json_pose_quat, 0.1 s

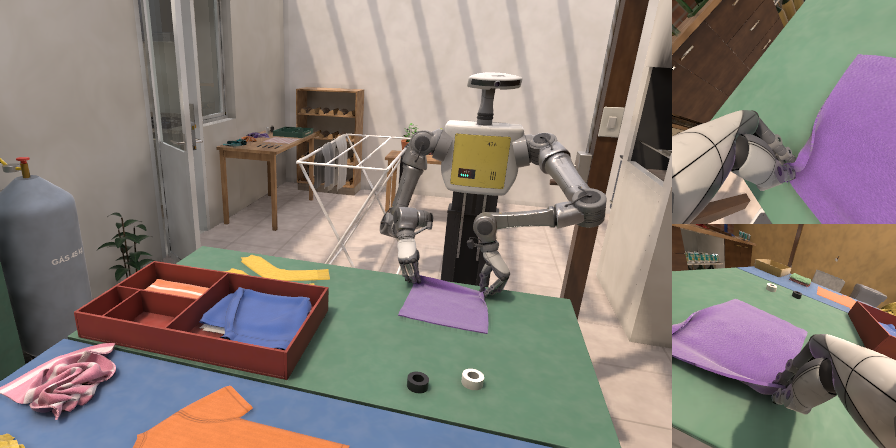R 555 -170 829, 0 28 -96, 100 0 0, 0, tips 17 40 135, 26 54 136, 9 54 136, -11 51 132. L 556 73 825, -12 -29 -95, -35 -88 31, 1, tips 17 -40 135, 26 -58 137, 7 -57 136, -12 -57 131. Base. Camera 2118 -5 1595, -90 -27 -34, -30 95 2
{"right": {"position": [0.555, -0.170, 0.829], "rotation": [0.098, -0.699, -0.701, -0.100], "gripper": 0.000, "thumb": [0.017, 0.040, 0.135], "index": [0.026, 0.054, 0.136], "middle": [0.009, 0.054, 0.136], "ring": [-0.011, 0.051, 0.132]}, "left": {"position": [0.556, 0.073, 0.825], "rotation": [0.155, 0.970, -0.184, -0.031], "gripper": 0.001, "thumb": [0.017, -0.040, 0.135], "index": [0.026, -0.058, 0.137], "middle": [0.007, -0.057, 0.136], "ring": [-0.012, -0.057, 0.131]}, "base": [0.000, 0.000, 0.000]}

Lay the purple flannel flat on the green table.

{"right": {"thumb": [0.022, 0.077, 0.117], "index": [0.019, 0.033, 0.126], "middle": [0.006, 0.042, 0.130]}, "left": {"position": [0.557, 0.076, 0.826], "rotation": [0.155, 0.969, -0.189, -0.033], "gripper": 0.003, "thumb": [0.017, -0.040, 0.134], "index": [0.024, -0.063, 0.135], "middle": [0.006, -0.061, 0.135], "ring": [-0.012, -0.062, 0.131]}}
